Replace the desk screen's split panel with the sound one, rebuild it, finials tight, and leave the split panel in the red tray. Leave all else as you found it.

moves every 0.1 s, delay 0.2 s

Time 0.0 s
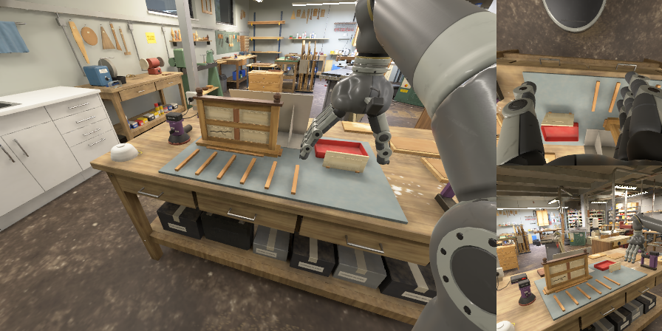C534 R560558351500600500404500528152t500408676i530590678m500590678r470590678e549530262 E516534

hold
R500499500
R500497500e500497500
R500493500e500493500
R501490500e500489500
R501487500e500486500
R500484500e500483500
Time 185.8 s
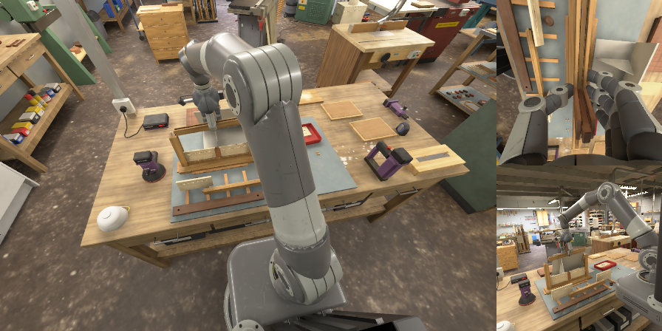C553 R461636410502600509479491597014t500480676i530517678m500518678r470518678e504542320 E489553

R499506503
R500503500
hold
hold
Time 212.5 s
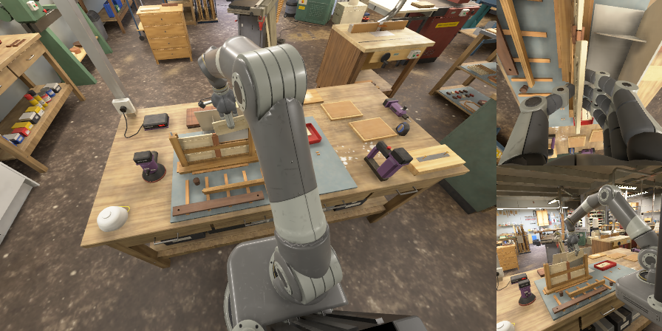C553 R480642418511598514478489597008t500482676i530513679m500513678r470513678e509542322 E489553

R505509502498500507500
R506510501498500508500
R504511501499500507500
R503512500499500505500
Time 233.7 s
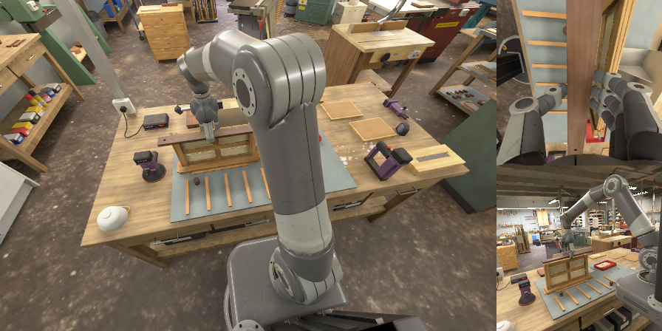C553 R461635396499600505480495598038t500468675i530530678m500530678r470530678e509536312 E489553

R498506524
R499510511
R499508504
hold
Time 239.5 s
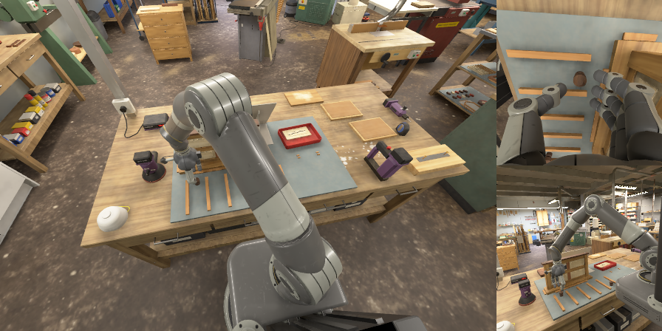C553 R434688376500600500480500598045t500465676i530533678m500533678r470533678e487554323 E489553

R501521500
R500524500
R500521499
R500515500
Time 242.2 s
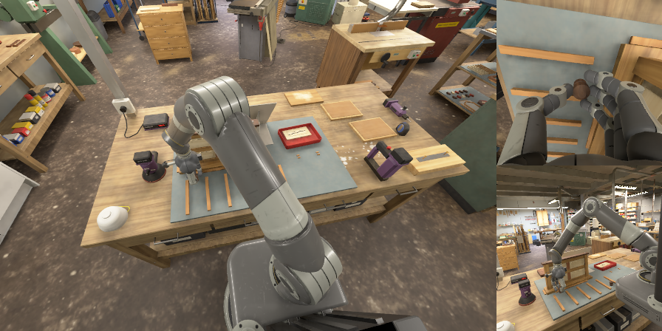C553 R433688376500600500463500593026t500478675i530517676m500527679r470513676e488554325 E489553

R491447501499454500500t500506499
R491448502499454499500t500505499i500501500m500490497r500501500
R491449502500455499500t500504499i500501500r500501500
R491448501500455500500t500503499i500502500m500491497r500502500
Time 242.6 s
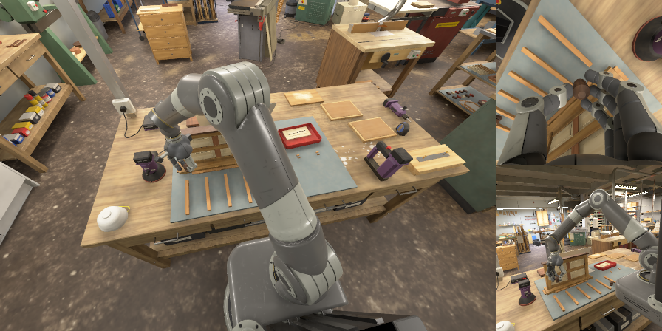C553 R430668377500600500418500557027t500477676i530518677m500527679r470514677e494548322 E489553

R492449501500455500500m500491498
R492451502499456499500t500503499
R490456506499457499500t500504498m500489497
R488464512500457500500t500506498
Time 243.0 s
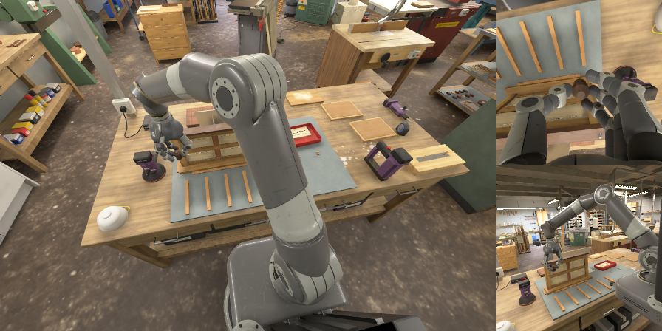C553 R426642378500600500401500484027t500476676i530519677m500527679r470516677e501543320 E489553

R488471517500458500500t500507498i500499500r500499500e499515519
R487481524500461499500t500508498m500489497e498526531
R485491531500464500500i500498500r500498500e493534536
R484497534499465500500e485538531
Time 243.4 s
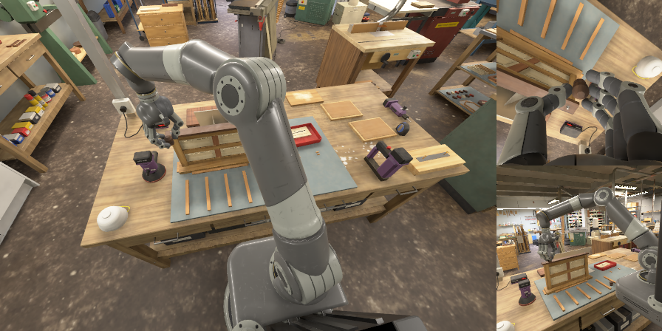C553 R421628385500600501430500429027t500476676i530519677m500526679r470516677e501549328 E489553

R485499533500467500500e478539524
R485501531501469500500t500506498i500501500m500490497r500501500e473540519
R487502526501475500500t500505498m500491497e473536512
R491503519500483500500t500504499r500502500
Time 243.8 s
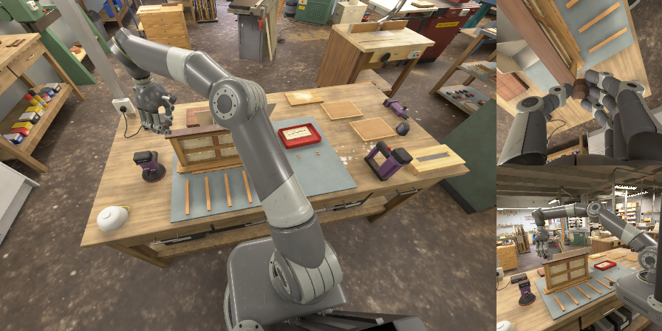C553 R415627397500600500468500405026t500476676i530518677m500526679r470514677e495562337 E489553

R495502510501490500500
R498500503501496500500t500505499m500490497
Rt500506498m500489497r500499500
Rr500499500
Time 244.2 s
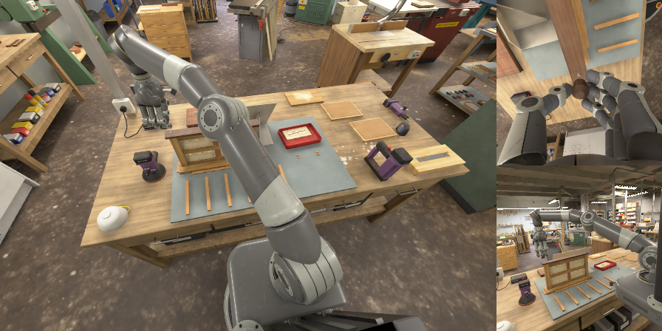C553 R412628404500600500491500400027t500476676i530519677m500526679r470516677e486574340 E489553

Rt500507498m500490497
hold
R501501500
R502505501500498500500
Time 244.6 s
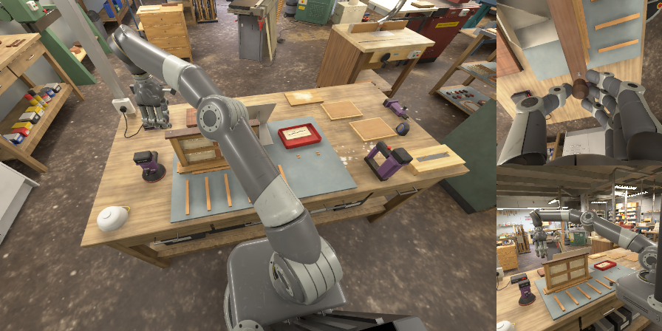C553 R412628404500600500490500400027t500476676i530519677m500526679r470515677e486574340 E489553

R504510501500495500500
R505514500500493500500
R505514500500493500500
R503511500500495500500
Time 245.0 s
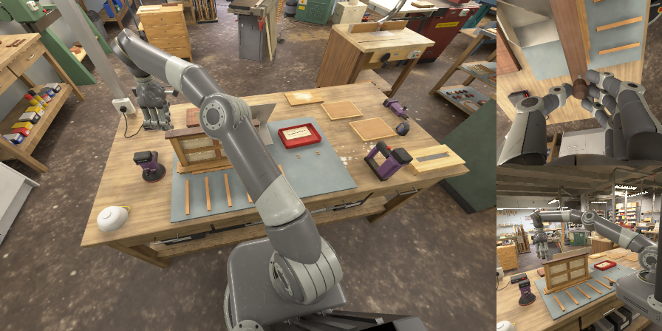C553 R413631404500600500495500400027t500476676i530519677m500526679r470515677e487574341 E489553

R501509500
R501507500
R501505500t500505498
R500502500
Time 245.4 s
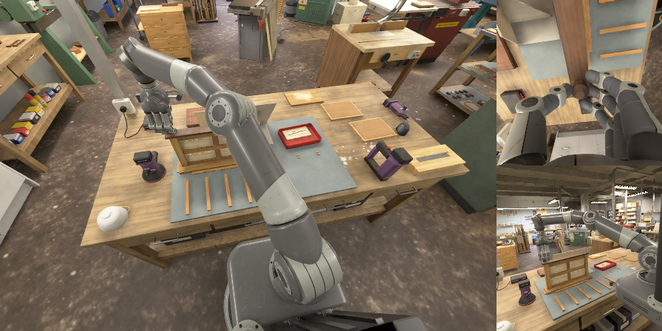C553 R414636404500600500501500400027t500476676i530519677m500526679r470515677e491573342 E489553

hold
Rt500507498
Rt500508498i500499500m500490497
R500501500500506500500t500509498m500489497r500499500
R500501500500524500500e495494493
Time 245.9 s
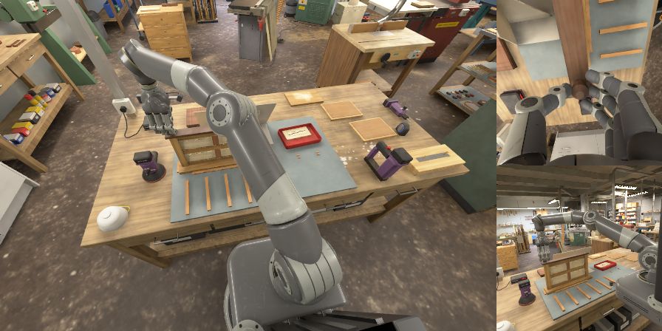C553 R414637404500600500501500400027t500475676i530519677m500526678r470515677e491573343 E489553

R500501500500541500500t500508498m500490498e490490487
R500501500500548500500t500507498m500491498r500501500
R499501500500548500500t500505498i500501500
R499501500500548500500
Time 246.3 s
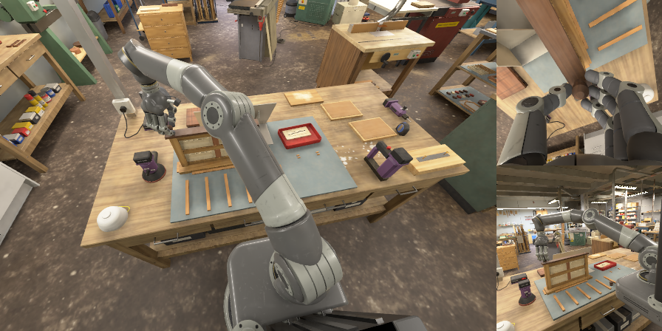C553 R414637405500600500451500413027t500476676i530518677m500526679r470515677e488570339 E489553

R500501500500548500500t500504499i500502501m500492498r500501501
R500501500500548500500m500491497r500501500
R500501501500549500500t500507498i500501500
R500501501500550500500
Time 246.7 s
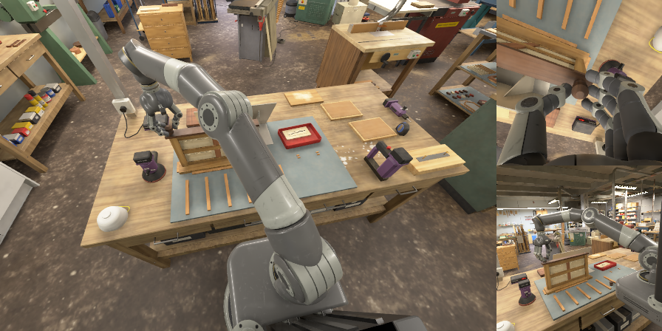C553 R414637404500600500409500459027t500475676i530519677m500525678r470516677e487569338 E489553

R500501500500550500500i500499500
R500501500500550500500i500499500m500491498r500499500
R499501500500550500500t500509498
R499501500500550500500
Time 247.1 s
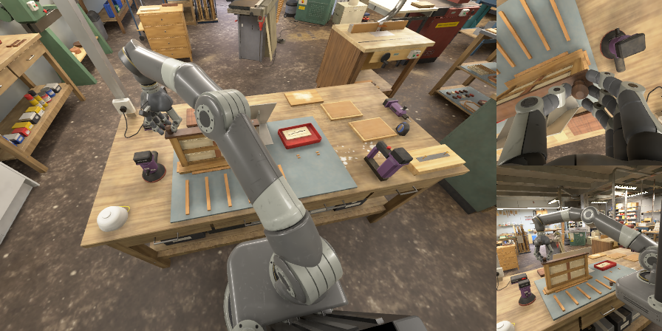C553 R414637404500600500409500542027t500475676i530519677m500525678r470516677e486568336 E489553

R499501500500550500500t500508498
R499501500500550500500
R499501501500550500500t500506498m500492498r500501500
R499501501500550500500t500505498i500501500e497501499
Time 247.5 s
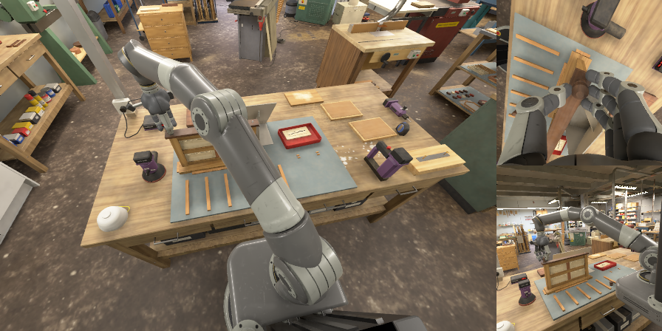C553 R414637404500600500464500593027t500475676i530519677m500526678r470515677e484567334 E489553

R499501501500550500500m500493498
R499501501500550500500t500504498
R499501500500550500500t500506498m500492498
R499501501500550500500t500508498i500499500m500491498r500499500
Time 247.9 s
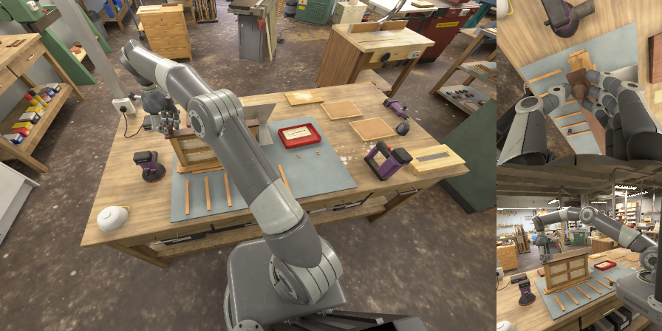C553 R414637404500600500529500596027t500475676i530520677m500525678r470516677e483567333 E489553

R499500501500550500500t500510497i500498499m500490497r500498499
R499501501500550500500m500489497
R499501501500550500500
R499500501500550500500t500508497m500490497
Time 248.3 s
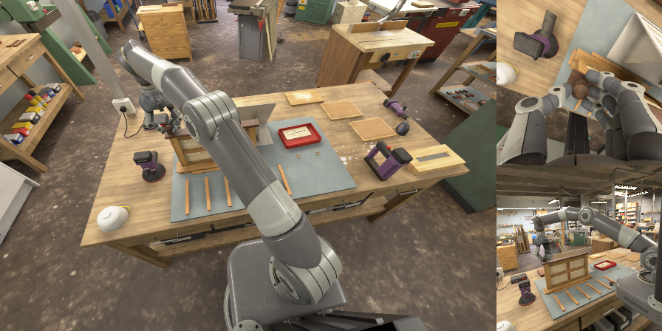C553 R413637404500600500587500549027t500476676i530519677m500526678r470515676e480567331 E489553

R499501501500550500500
R500501501500550500500
R500500501500550500500t500507498m500488497
R500500501500550500500e498501499
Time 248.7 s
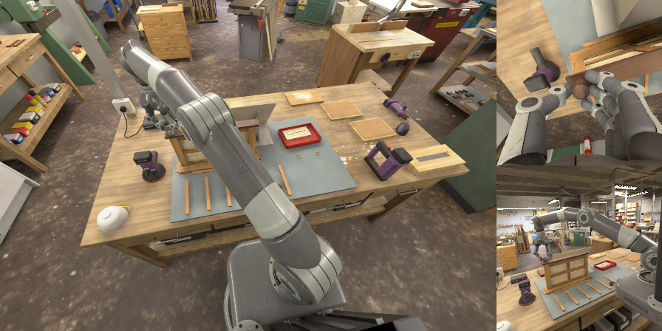C553 R413637404500600500594500466027t500477676i530518676m500527678r470515676e477568329 E489553

R500500501500546500500
R500500501500529501500
hold
R499500500500501500500
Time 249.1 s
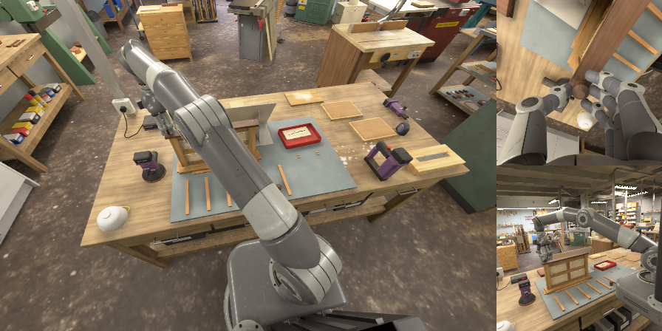C553 R413637405500600500558500419027t500477676i530518676m500527678r470515676e476569329 E489553

hold
hold
Rt500505498m500492498
Rt500502499m500497499
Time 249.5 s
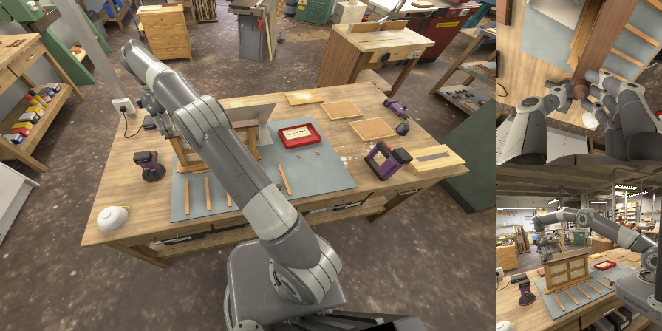C553 R413637405500600500555500416028t500476676i530518676m500528679r470515676e476569329 E489553

Rt500499500i500501500m500501500r500501500
Rt500498500i500502500m500502500r500502500
Rt500496500i500504500m500503500r500504500
Rt500495500i500505500m500504500r500505500
Rt500493500i500508501m500505500r500511501
R501500500i500507501m500502499r500511501
Ri500506501m500498499r500509501
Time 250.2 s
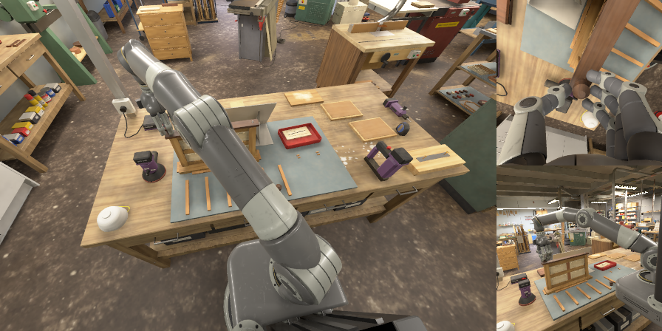C553 R413637405500600500555500417035t500472676i530522676m500531679r470519676e476569328 E489553

Rr500505501
R500500500500497500500i500502501
R500500500500479500500
R500500499500459500500
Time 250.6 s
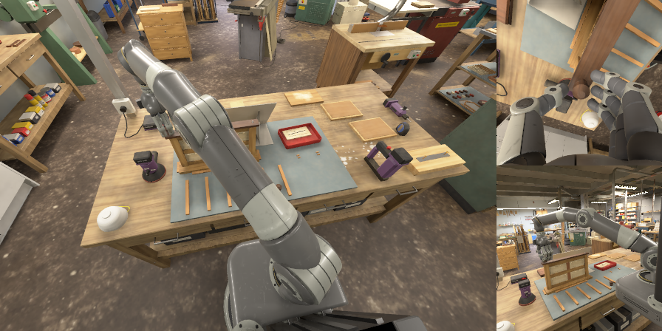C553 R413637405500600500556500417039t500468676i530529677m500531678r470529677e476569328 E489553

R500499500500450500500
R500499499500449500500
R500500499500449500500
R500500499500448500500
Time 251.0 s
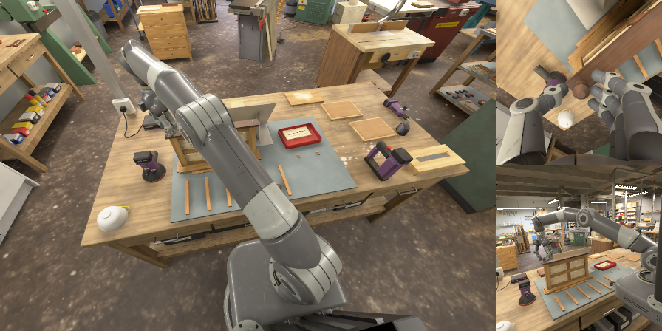C553 R413637404500600500593500463039t500468676i530530678m500531678r470529678e478568330 E489553

R501500499500449501500
R501500499500449501500
R501499499500449500500
R500499499500449500500
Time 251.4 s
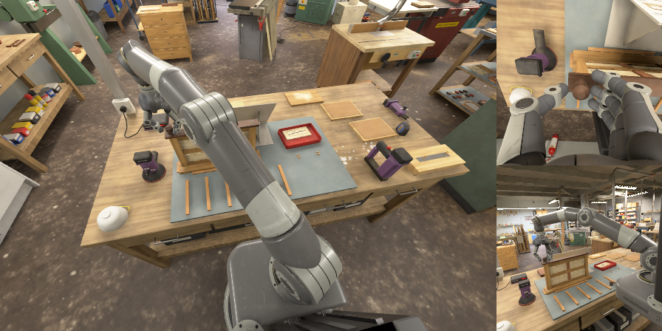C553 R413637404500600500595500531039t500468676i530530678m500531678r470529678e480568331 E489553

R500500500500449500500
R502499500500449500500
R502499500500449500500
R501500500500449500500
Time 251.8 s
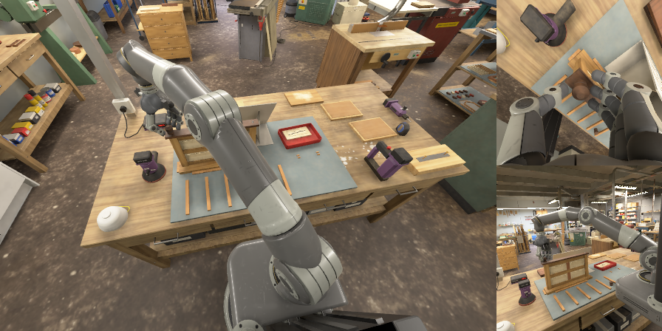C553 R413637404500600500537500593039t500468676i530530678m500531678r470529678e482567332 E489553

R501500500500450500500e507502506
R501500500500451500500
R501500500500452500500
R501500500500451500500
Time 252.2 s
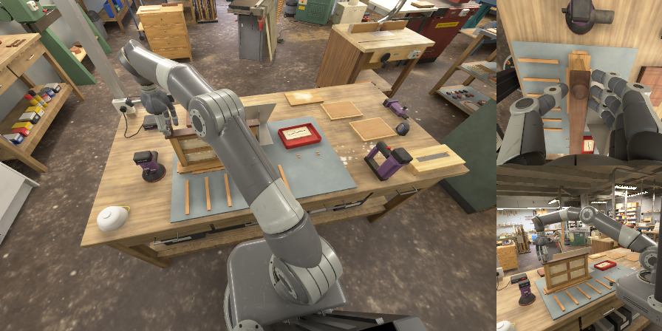C553 R414637404500600500462500592039t500468676i530530678m500531678r470529678e485567334 E489553

R501500500500451500500
R501500501500451500500
R501500501500451500500
R500500501500451500500
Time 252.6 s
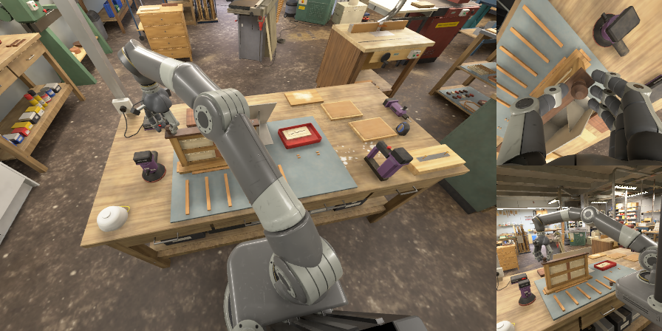C553 R414637404500600500409500542039t500468676i530530678m500531678r470529678e486568336 E489553

R500500501500451499500
R500500501500451499500
R499500501500451500500
R500499501500451500500
